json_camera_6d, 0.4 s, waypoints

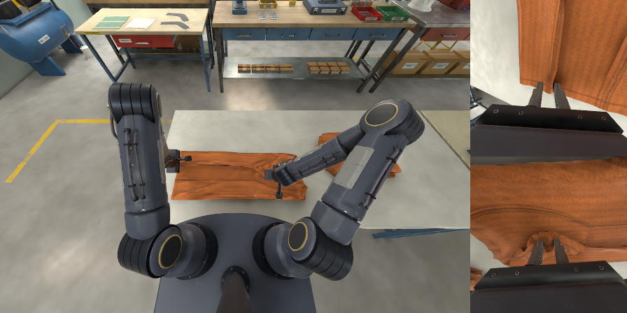R 190 94 815, 0 12 99, -100 0 0, 22. L -296 35 864, 0 12 99, 0 99 -12, 22. Base. Head 0 58. Camera 1579, 0 -53 -85
{"right": {"position": [0.190, 0.094, 0.815], "rotation": [-0.001, 0.993, -0.120, -1.000, -0.001, -0.001], "gripper": 0.022}, "left": {"position": [-0.296, 0.035, 0.864], "rotation": [1.000, 0.002, -0.001, -0.002, 0.993, -0.120], "gripper": 0.022}, "base": [0.000, 0.000, 0.000], "head": [0.001, 1.011]}

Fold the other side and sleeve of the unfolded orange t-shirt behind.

{"right": {"position": [0.197, 0.088, 0.779], "rotation": [0.049, 0.988, -0.143, -0.999, 0.048, -0.012], "gripper": 0.035}, "left": {"position": [-0.295, 0.027, 0.828], "rotation": [1.000, 0.002, -0.001, -0.002, 0.990, -0.142], "gripper": 0.034}, "base": [0.000, 0.000, 0.000], "head": [-0.001, 1.011]}
